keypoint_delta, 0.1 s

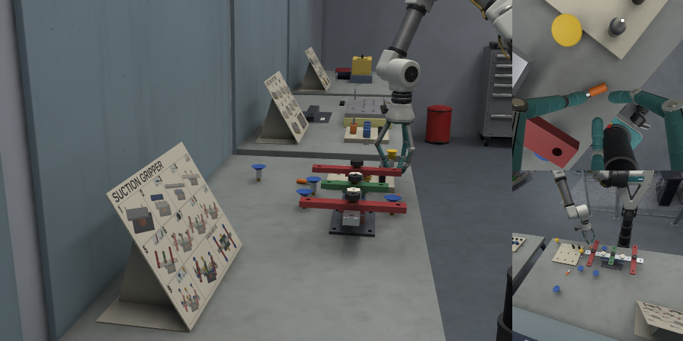R 426 502 1786, -1 100 0, 100 1 -7, 33, tips 0 -23 199, 20 11 200, -20 11 199. Base. Camera 603, 0 27 96, 100 0 0

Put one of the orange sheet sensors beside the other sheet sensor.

R500541499502501502502500503t500500499i500501500m500501500 B500500500
